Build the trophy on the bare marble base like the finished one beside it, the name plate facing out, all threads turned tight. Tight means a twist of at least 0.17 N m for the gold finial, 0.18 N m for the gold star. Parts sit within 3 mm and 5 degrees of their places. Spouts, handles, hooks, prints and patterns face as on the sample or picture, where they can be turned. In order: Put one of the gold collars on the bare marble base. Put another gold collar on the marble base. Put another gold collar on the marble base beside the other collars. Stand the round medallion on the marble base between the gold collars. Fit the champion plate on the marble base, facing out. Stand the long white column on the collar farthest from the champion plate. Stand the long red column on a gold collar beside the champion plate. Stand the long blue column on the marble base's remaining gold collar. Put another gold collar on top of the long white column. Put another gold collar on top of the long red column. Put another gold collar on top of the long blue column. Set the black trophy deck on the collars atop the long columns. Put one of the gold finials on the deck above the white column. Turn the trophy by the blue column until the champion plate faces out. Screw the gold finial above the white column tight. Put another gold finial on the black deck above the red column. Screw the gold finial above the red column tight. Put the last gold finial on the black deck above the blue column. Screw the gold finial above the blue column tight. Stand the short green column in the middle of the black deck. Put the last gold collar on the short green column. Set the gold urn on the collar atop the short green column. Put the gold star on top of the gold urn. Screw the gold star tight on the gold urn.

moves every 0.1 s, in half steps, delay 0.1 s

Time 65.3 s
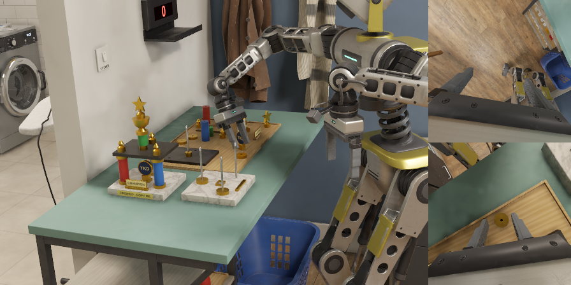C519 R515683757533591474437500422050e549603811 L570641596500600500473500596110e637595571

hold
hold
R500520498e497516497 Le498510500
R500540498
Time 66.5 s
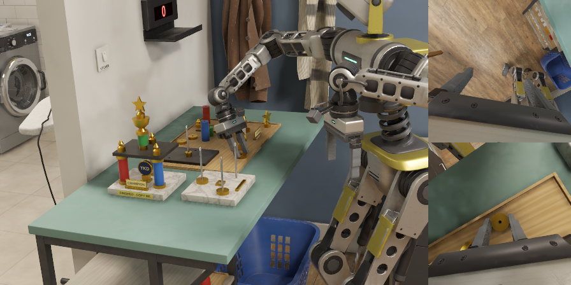C519 R515692757533591474438500422037e547607809 L570641596500600500473500596110e637596571

hold
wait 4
R500472500
R499444496500502500500
R497422480500506500500
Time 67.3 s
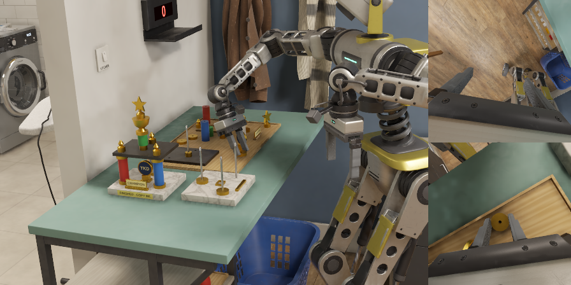C519 R515688757533591474437500422036e548606810 L570641596500600500473500596110e637596571

R497414462500510500500
R494420438500516500500
R492436420500520498500
R489448408500524498500e463486472
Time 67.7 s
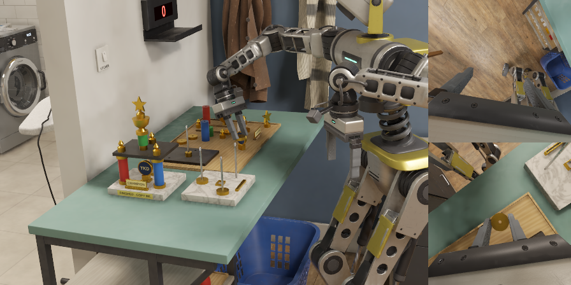C519 R514671747530591471430500429036e549602811 L570641596500600500473500596110e637596571

R490454402500526500500e459484466
R489458400500526500500e459486462
R490458402498528500500
R488458402498528500500
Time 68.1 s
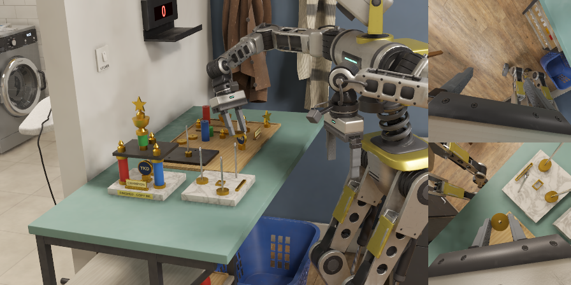C519 R511661726524591466418501443036e540599804 L570640596500600500473500596110e637596571

R490458404500526500500
R490462412500524500500
R491472426498522500500
R495496452498514500500
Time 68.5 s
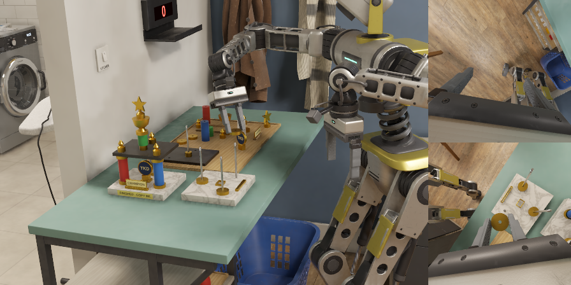C519 R509653706517591462409501460036e531596793 L570641596500600500473500596110e637596571

R497518478500506500500
R499526494
R500522500
R500512500
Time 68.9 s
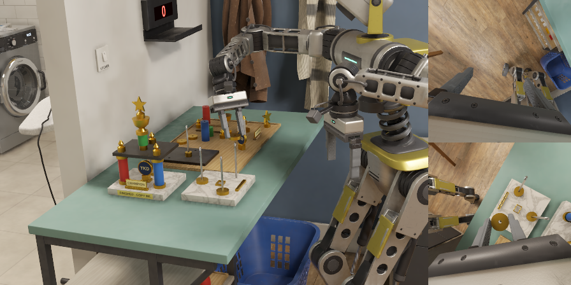C519 R509656701516591461407501464036e529597789 L570641596500600500473500596110e637596571

R500504500
hold
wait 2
R500504500e500496498
R500508500e500496500
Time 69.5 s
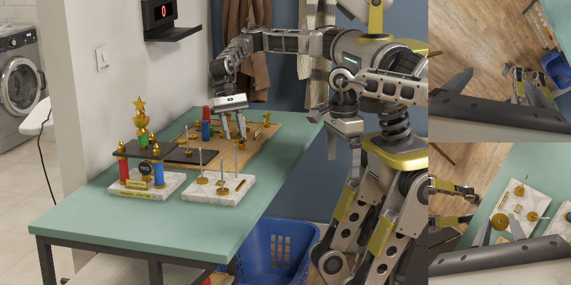C519 R509657701516591461407500464036e529598788 L570641596500600500473500596110e637596571

R500512500
R500514500
R500518500
R500524500
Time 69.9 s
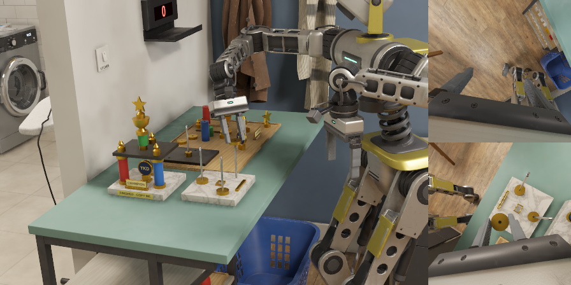C519 R509659701516591461407500464036e528598788 L570641596500600500473500596110e637596571

R500542500
R500560500
R500586498
R500586500
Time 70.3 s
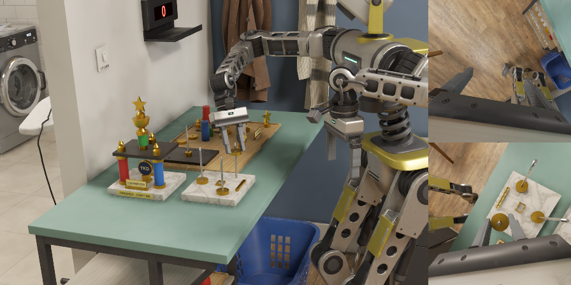C519 R509670701516591461407501464037e528602787 L570641596500600500473500596110e637596571

R500578500
R500564500
R500544500e498514492
R500524500e499506496
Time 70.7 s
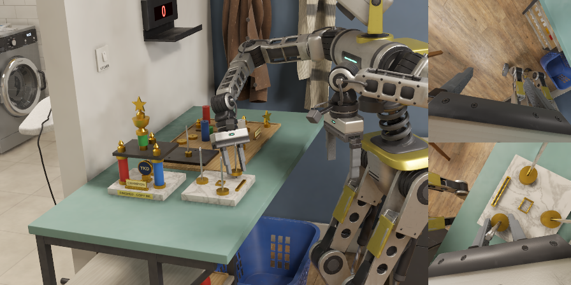C519 R509686701516591461407501464036e528610785 L570641596500600500473500596110e637596571

R498508500e500500500
hold
hold
hold
R500500500500500500513
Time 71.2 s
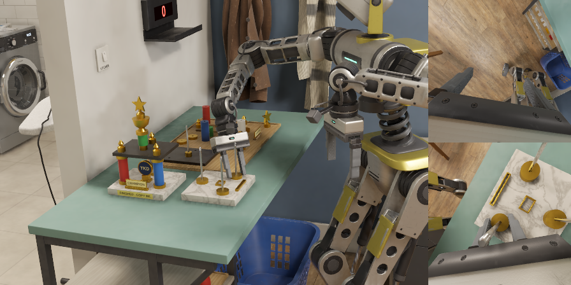C519 R509688701516591461407500464036e527610784 L570641596500600500473500596110e637596571

hold
hold
hold
R500486502
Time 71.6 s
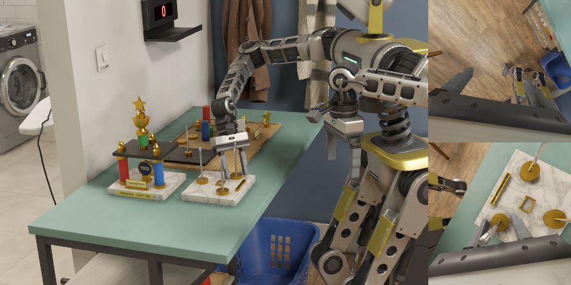C519 R509688701516591461407500464049e527610784 L570641596500600500473500596110e637596571

R501460504500500502500
R501444524505498503500
R505446558509494504500
R510456586513490505500
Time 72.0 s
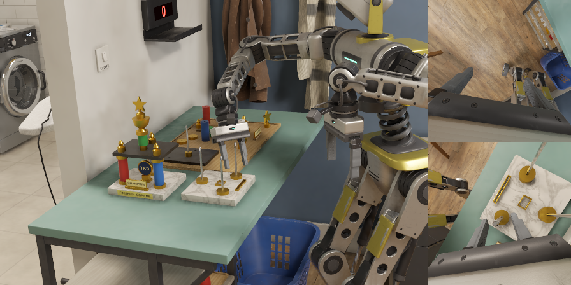C519 R509679705514592463407500463049e528607787 L570641596500600500473500596110e637596571

R511466600515488505500
R510474604516488507500
R510478606516490507500
R510478606516490507500
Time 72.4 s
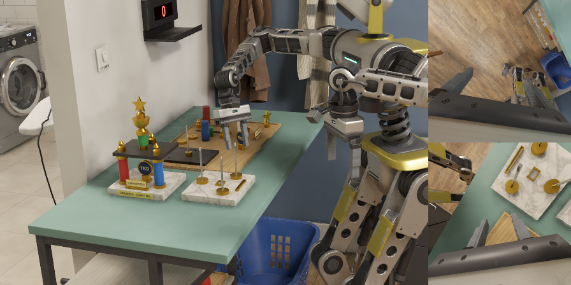C519 R511672727512596475411499455049e537601800 L570641596500600500473500596110e637596571

R510478606516488507500
R508478605516488509474
R508478605516488509500
R508476605516488509500
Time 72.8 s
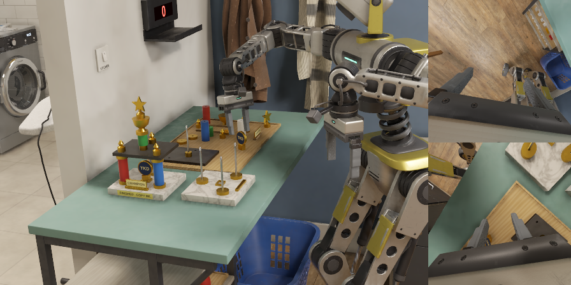C519 R513667750508599487415500448036e550599812 L570641596500600500473500596110e637596571

R508476605516490509500
R507490595514490509500
R506512579512492508500
R504530552507494505500
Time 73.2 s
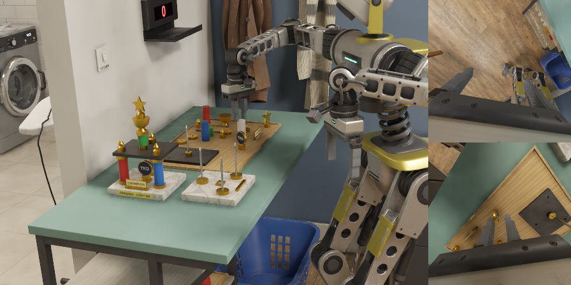C519 R515664771501600498419500441023e565599820 L570641596500600500473500596110e637596571

R501536522
R501532506
R500524500
R500516500
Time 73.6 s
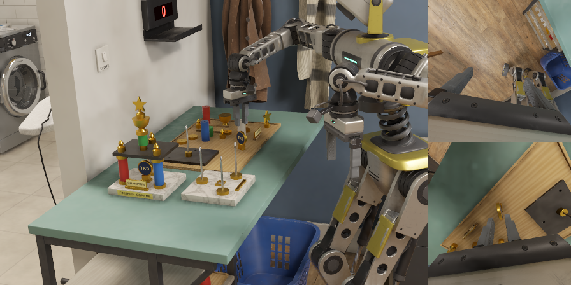C519 R515671776500600500420500440023e569599822 L570641596500600500473500596110e637596571

hold
hold
hold
R500518500
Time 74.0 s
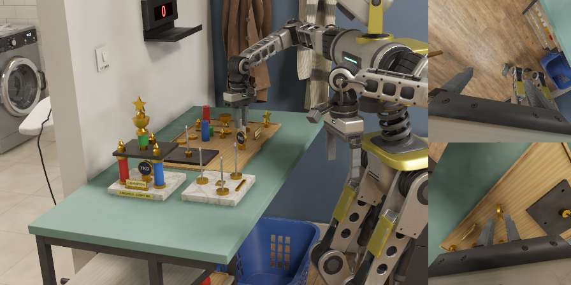C519 R515672776500600500420500440023e569599822 L570641596500600500473500596110e637596571

R500536500
R500542500
R500538500
R500528500
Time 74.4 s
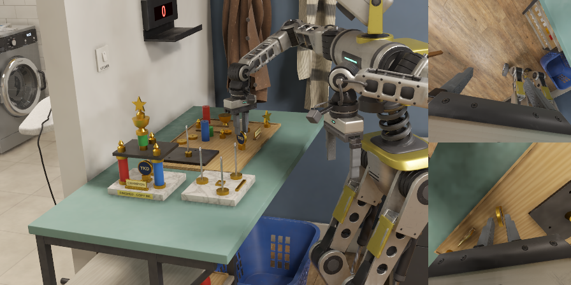C519 R515679776500600500420500440023e567600821 L570641596500600500473500596110e637596571

R500520500
R500510500
hold
hold
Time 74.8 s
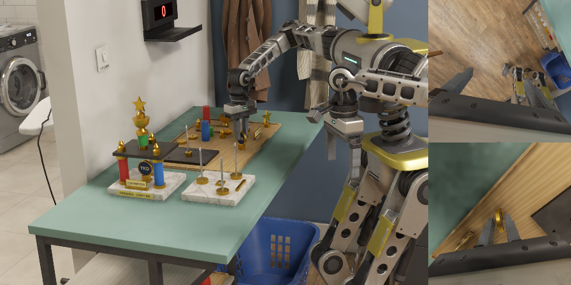C519 R515683776500600500420500440023e565601820 L570641596500600500473500596110e637596571

R500500500500502500476
hold
hold
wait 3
R500472498
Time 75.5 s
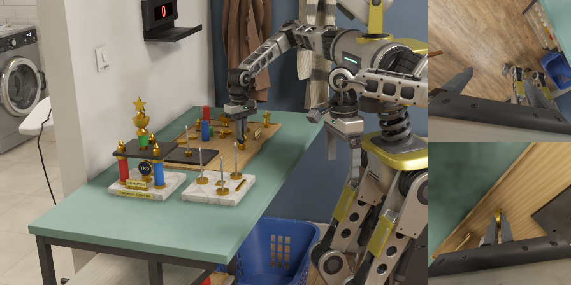C519 R515683776500600500420500441007e565601820 L570641596500600500473500596110e637596571

R498446490500502500500
R491442459502514500500
R483454426502526500500
R478470403500532500500
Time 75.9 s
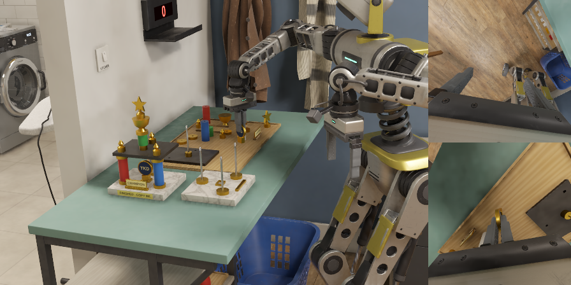C519 R514674773500600500417500444007e565600820 L570641596500600500473500596110e637596571

R476484395500534500500
R475490393500536500500
R475490393498538500500e417494435
R478490394498538500500e424494429
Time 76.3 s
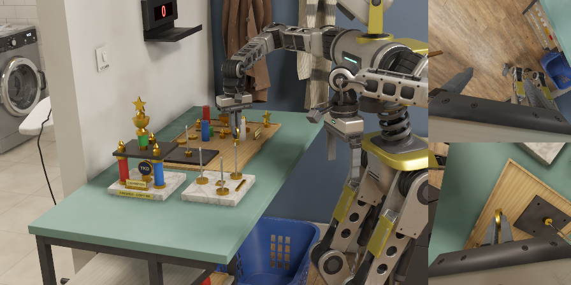C519 R509669751500600501406501467007e547601810 L570641596500600500473500596110e637596571

R476490395500536502500
R475490393500536500500
R475490393498536500500
R478490394498536500500
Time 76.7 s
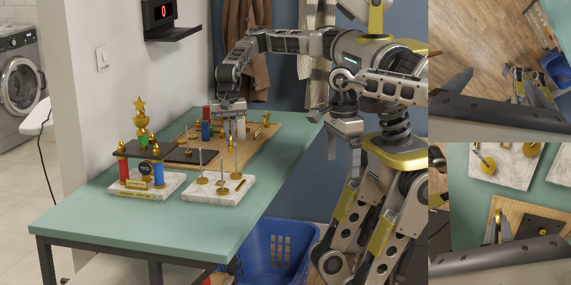C519 R504667727500600501400500494007e531600793 L570641596500600500473500596110e637596571

R478490394500536502500
R476490395500536502500
R477496399498534500500
R481516418498528500500
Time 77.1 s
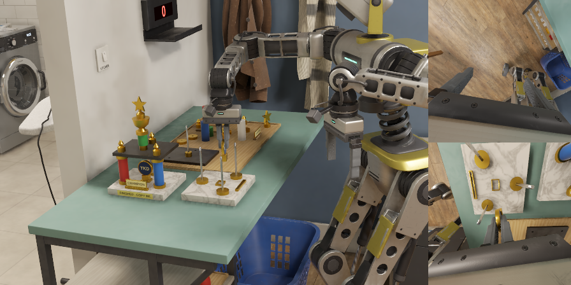C519 R499665704500600501402500521007e521601772 L570641596500600500473500596110e637596571

R487536443500520502500
R493540471500510502500
R498536492
R498528500498500500500
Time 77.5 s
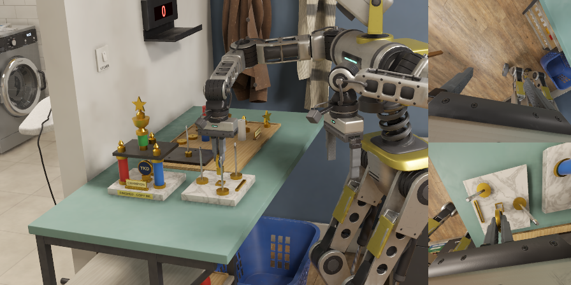C519 R496671691500600501407500536007e519604758 L570641596500600500473500596110e637596571

R500522502
hold
R500502500
hold
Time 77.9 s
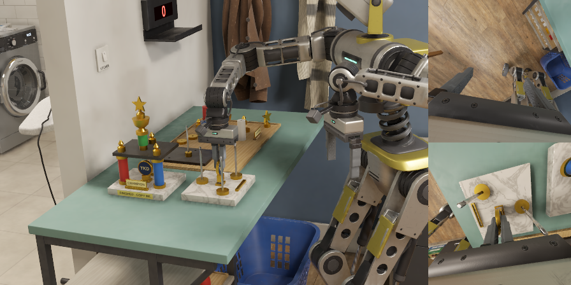C519 R496675691500600500407500536007e519607758 L570641596500600500473500596110e637596571

R500500500
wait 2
R500502500
R498502498
R498504498500498500500
R500506500
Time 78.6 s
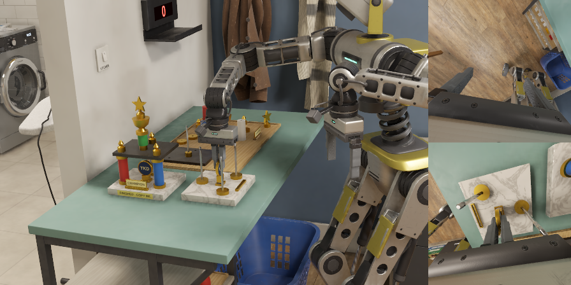C519 R496676691500600500407500536007e519607758 L570641596500600500473500596110e637596571

R500508500
R500508500
Re500496498
hold
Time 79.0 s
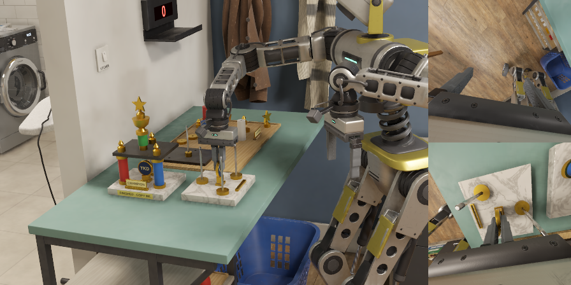C519 R496677691500600500406500535007e519607757 L570641596500600500473500596110e637596571

hold
hold
R502502502
R502496502
hold
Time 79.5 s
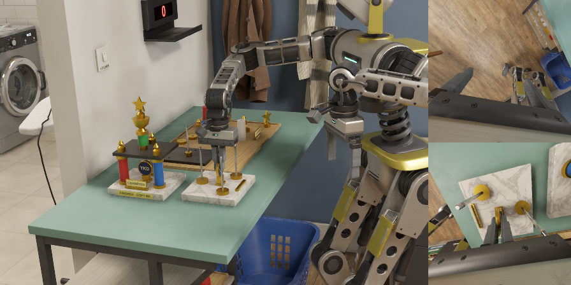C519 R496677691500600500406500535007e519607757 L570641596500600500473500596110e637596571

hold
R500504498
R500510498
R500508500
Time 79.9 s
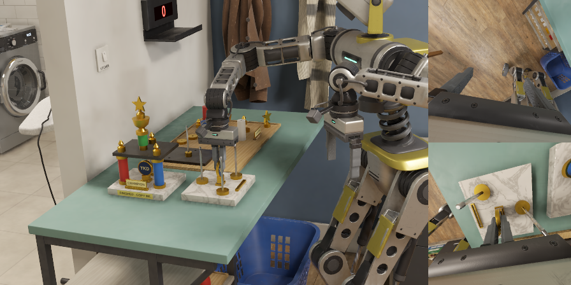C519 R496677691500600500406500535007e519606757 L570641596500600500473500596110e637596571

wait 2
R498502500
R498496500
hold
R500498500
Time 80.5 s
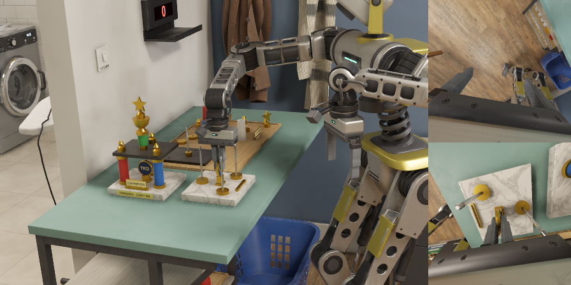C519 R496676691500600500406500535007e519606757 L570641596500600500473500596110e637596571

R500504502
R500510500
R500508500
hold
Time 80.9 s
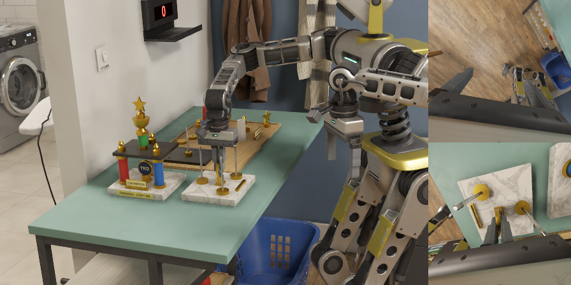C519 R496677691500600500406500535007e519607757 L570641596500600500473500596110e637596571

hold
R500504500
R500508500
hold
hold
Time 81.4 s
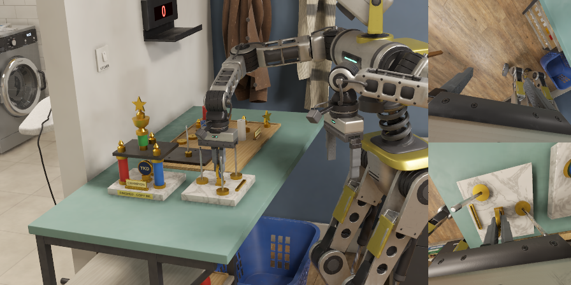C519 R496678691500600500406500535007e519607757 L570641596500600500473500596110e637596571

R500502500500500500517
hold
hold
hold
hold
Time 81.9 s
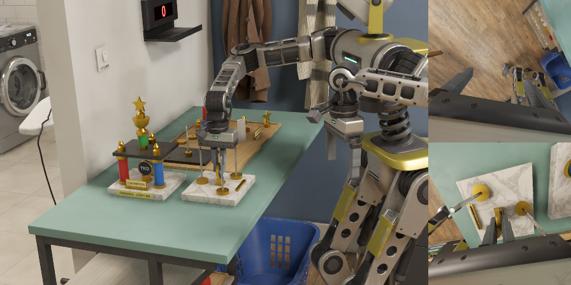C519 R496678691500600500406500535024e519607757 L570641596500600500473500596110e637596571

hold
R500494500
R500470502
R501442506
R505418521
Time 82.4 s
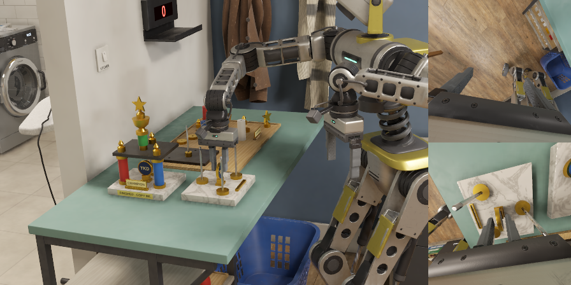C519 R496676691500600500406500535024e519606758 L570641596500600500473500596110e637596571

R514412542
R520432569
R527462592
R530488604500502498500
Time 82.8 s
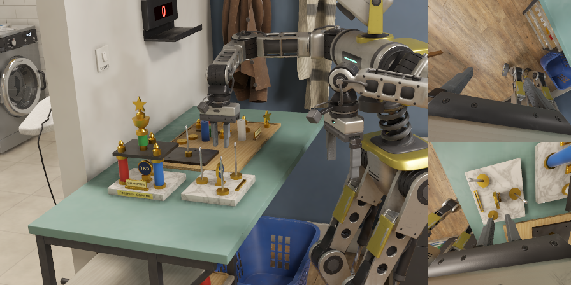C519 R498659700499600500406499535024e521598769 L570641596500600500473500596110e637596571

R532506605
R533514607
R531516608
R530516606502502500500e565500588
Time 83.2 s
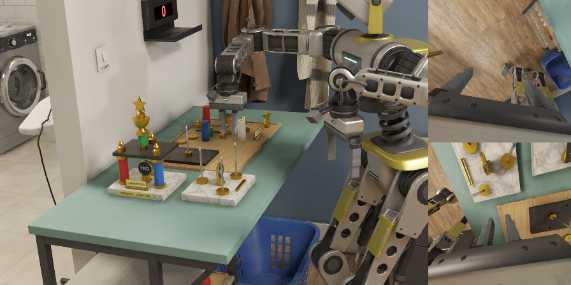C519 R505659723500600499407500536024e530598791 L570641596500600500473500596110e637596571

R532516605e572498582
R533514607
R531514608500500500496
R530516606
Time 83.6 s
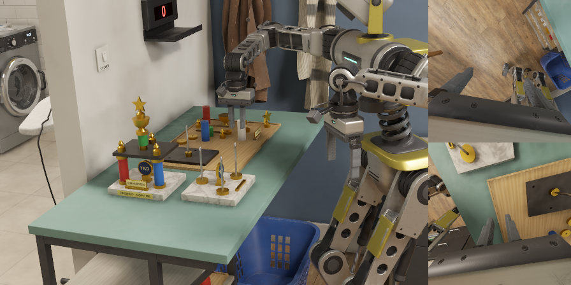C519 R512662746500600500407500537024e546599809 L570641596500600500473500596110e637596571

R530516606
R533514607502502498500
R531514608
R530514606
